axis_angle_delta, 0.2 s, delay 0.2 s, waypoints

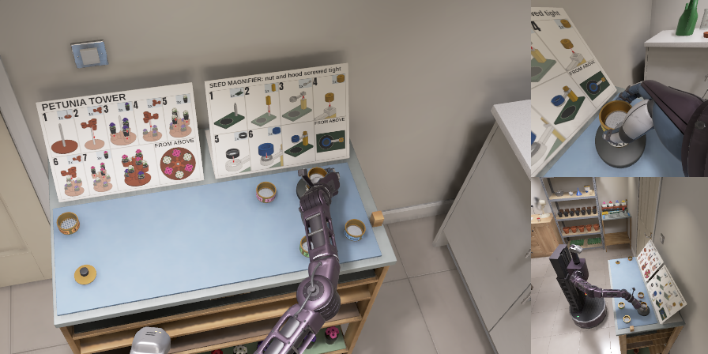R 732 -380 90, 65 33 -68, 45 -89 0, 51, tips 13 8 105, 20 71 105, 5 72 105, -9 35 47, -18 35 43. Base. Camera -326 -176 1551, 58 -3 -81, 1 -100 5

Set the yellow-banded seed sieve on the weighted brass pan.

position: 0.3 -0.1 -1.4; rotation: -0.34 -0.25 0.91 0.5; gripper: 3.7; thumb: 0.1 2.1 -0.3; index: -0.1 -1.1 -0.1; middle: 0.0 -1.2 -0.2; ring: 0.1 -0.1 0.0; little: 0.0 0.0 0.0
base: 0.0 0.0 0.0
